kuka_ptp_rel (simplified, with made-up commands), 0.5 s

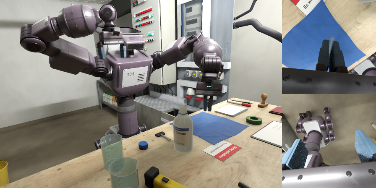R joints 149 95 -93 126 -52 99 -118, 458 -265 346, 0 0 -100, 0 -100 0, 94. L joints 125 33 -110 64 127 -57 172, 787 -23 116, 11 -23 -97, -81 -59 4, 6. Torso joints 167. Camera 1182 -594 361, -81 52 -25, 56 83 -7

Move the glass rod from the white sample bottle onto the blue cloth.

R: PTP_REL {A1 0.19, A2 0.01, A3 0.11, A4 0.09, A5 0.13, A6 0.10, A7 0.19}
L: PTP_REL {A1 -3.04, A2 -9.76, A3 -8.67, A4 -9.92, A5 3.53, A6 -5.40, A7 -0.25}
L: GRIP(0.0)
